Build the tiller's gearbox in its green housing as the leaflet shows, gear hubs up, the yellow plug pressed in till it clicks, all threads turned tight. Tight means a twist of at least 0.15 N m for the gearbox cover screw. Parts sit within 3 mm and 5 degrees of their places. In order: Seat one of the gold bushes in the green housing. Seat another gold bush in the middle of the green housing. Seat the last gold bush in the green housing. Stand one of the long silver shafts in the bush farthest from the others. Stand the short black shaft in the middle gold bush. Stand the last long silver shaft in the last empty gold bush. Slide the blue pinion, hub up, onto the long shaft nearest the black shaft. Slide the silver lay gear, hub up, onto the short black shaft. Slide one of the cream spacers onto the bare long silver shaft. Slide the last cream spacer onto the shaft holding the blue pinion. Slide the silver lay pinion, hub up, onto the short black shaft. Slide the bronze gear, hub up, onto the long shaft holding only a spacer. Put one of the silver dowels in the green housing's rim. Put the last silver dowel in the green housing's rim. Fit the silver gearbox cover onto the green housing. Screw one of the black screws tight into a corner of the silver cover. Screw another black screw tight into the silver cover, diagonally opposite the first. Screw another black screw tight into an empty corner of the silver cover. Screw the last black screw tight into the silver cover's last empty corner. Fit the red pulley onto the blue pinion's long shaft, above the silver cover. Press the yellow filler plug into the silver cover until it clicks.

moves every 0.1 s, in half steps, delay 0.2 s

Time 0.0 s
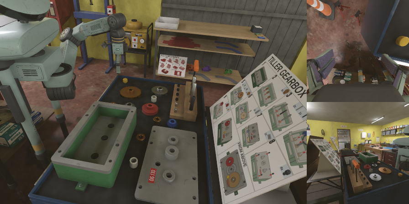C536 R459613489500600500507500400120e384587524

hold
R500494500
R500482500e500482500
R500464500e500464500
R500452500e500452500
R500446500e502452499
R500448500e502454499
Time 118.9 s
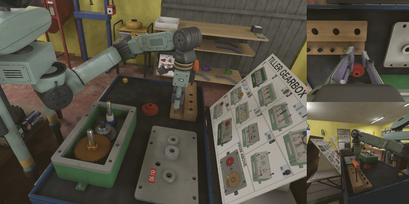C536 R530604399500600500483500401021e472574461

R499528502
R501526502
R500522500
R500516500
R500508500
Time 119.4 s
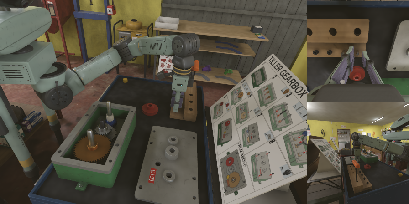C536 R530609399500600500483500401021e472577462

hold
hold
R500500500500500500486
hold
hold
hold
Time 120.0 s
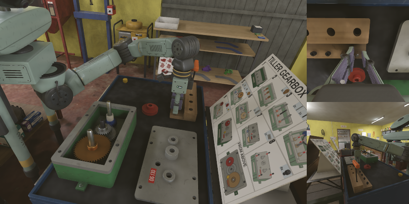C536 R530611399500600500483500401016e472578463

hold
hold
R500490500
R500470500
R494454491
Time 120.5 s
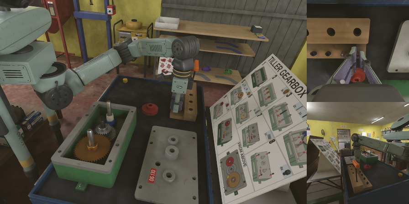C536 R530610399500600500483500401007e472578463

R482444480
R467450459
R453462440
R441472426
R436474420
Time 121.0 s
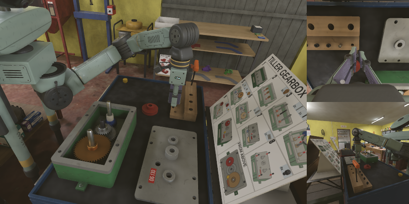C536 R525599393500600500483500401007e472572459

R433476418
R436476420
R435476418e505464457
R436476420
R435474418
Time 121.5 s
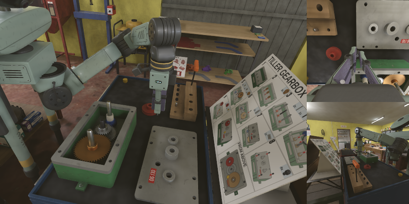C536 R508592372501600500483501401007e475565451

R435476418
R436482422e523494438
R437492424e525500438
R444504428e518498444
R454516442e520510451
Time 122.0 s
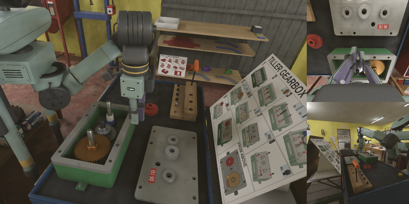C536 R490587349500600500483500401007e479557433

R467520459e527526460
R478516473
R488510485
R494504493
hold
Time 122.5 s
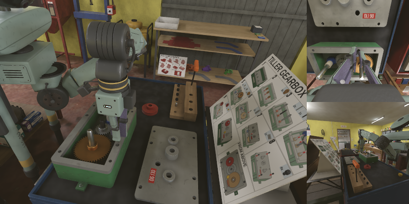C536 R481590339500600500483500401007e482560424

hold
hold
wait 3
R500508500
R500516500
R500520500
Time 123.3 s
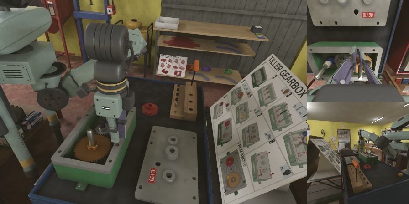C536 R481591339500600500483500401007e483560424

R500518500
R500516500
R500516500
hold
hold
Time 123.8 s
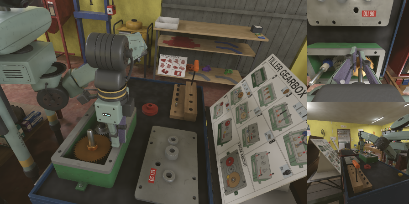C536 R481596339500600500483500401007e484562425

hold
R500502500500500500512
hold
hold
hold
hold
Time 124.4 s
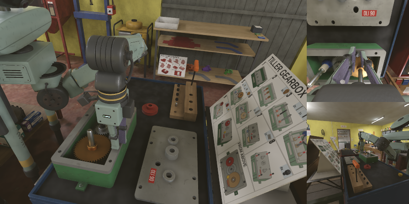C536 R481596339500600500483500401019e484562425

hold
R500488500
R500468500
R510456514
R529456540
R548474566500498500503
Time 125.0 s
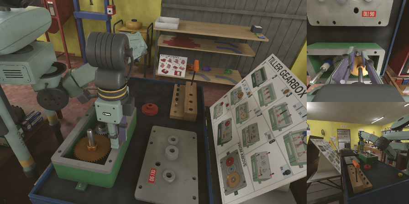C536 R481592339500600500483500401019e483560425

R559498582500496500503
R562516587
R565524590500496500500
R563524589502496499500e484528566
R563526589e468506568
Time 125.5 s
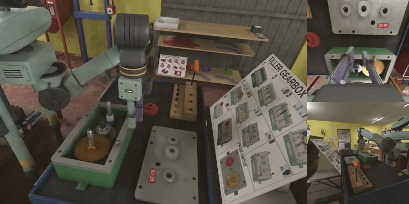C536 R493589355500600499485499401022e481565437

R565524589502498499500e465502563
R565522589500496500500e475516554
R565524589500496500500e473512548
R563524589502496499500e467500546
R562522587e473504538
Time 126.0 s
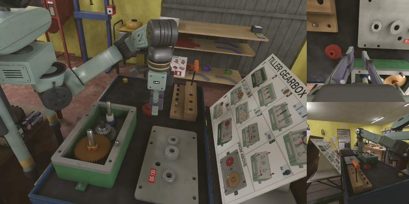C536 R512596381499600499488499401022e474570457

R562522587502498499500e483516531
R558522578500496500500
R548520566
R535514549
R524510535
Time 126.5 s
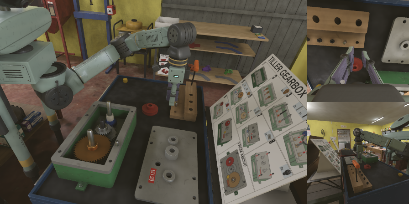C536 R526601401499600500491500400022e470573463

R513504519
hold
hold
hold
hold
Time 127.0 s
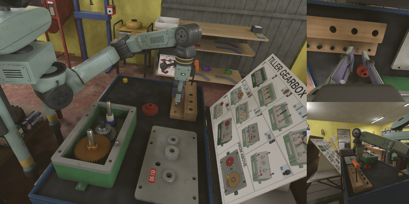C536 R532603409499600500491500400022e469575465

hold
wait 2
R500512500e495498503
R498524501e490496509
R499528502e488494509
R499526502e488494509
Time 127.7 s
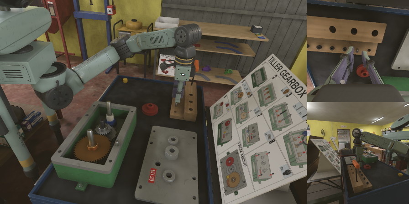C536 R532604409500600500491500400022e469575465

R500520500
R500516500
hold
R500504500
hold
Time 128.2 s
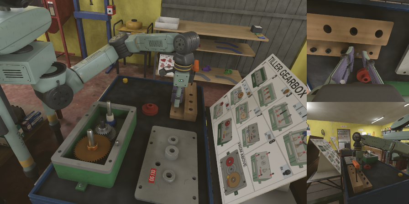C536 R532610409500600500491500400022e467574467

R500500500500498500485
hold
hold
hold
hold
hold
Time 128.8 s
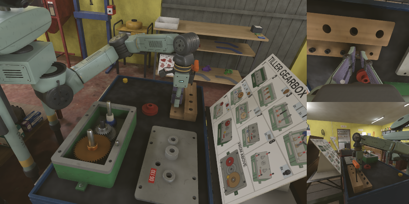C536 R531611409500600500492500400009e467575467

R500490500
R499470498
R490452494
R479442489
R460444480
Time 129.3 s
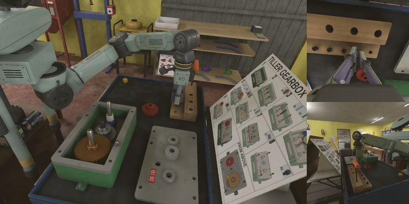C536 R531607409500600500492500400007e467573467

R438450469
R420458461
R413462459500500500500
R410462457e471466501
R410460455
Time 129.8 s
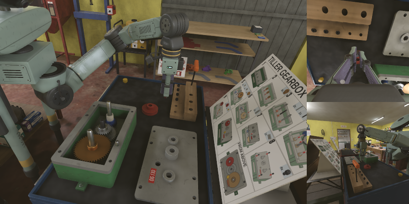C536 R517594402500600500492500400007e463566466

R412460455
R409460453
R409460453
R410460455e494476485
R410462457e505484480
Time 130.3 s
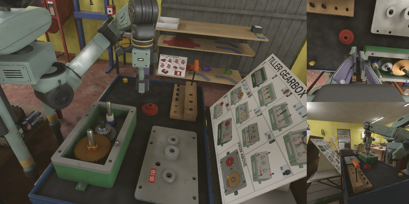C536 R493583390501600500492500400007e456557465

R410460455e502478477
R409472453e502476475
R410492455e510486477
R414522456e535510476
R428552463e545526482
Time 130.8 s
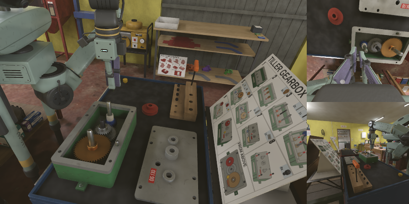C536 R470575379501600500492500400007e455551460

R445564471e532522489
R453560477e534526487
R464546482e535526485
R476534488e526518487
R488518493
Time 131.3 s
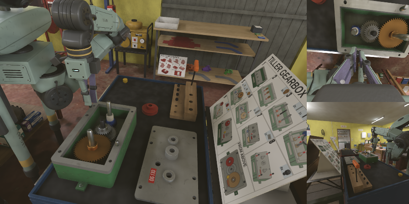C536 R453587371501600500492501400007e463554456

hold
hold
R500500500
hold
hold
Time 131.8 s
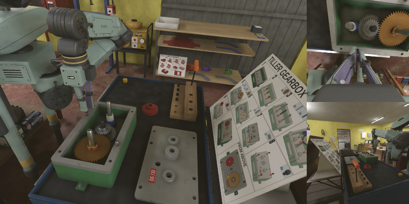C536 R451590369500600500492500400007e467557454

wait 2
R500508500
R500518500
R500520500
R500518500
R500516500
R500516500
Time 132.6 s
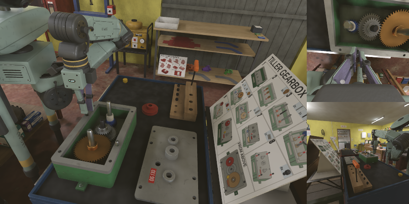C536 R451593369500600500492500400007e467558455

hold
hold
hold
R500502500500500500512
hold
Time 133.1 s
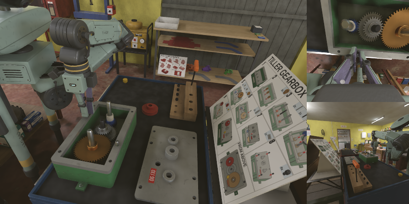C536 R451596369500600500492500400007e468559455

hold
hold
R502488499
R504466499
R518442491500502500500
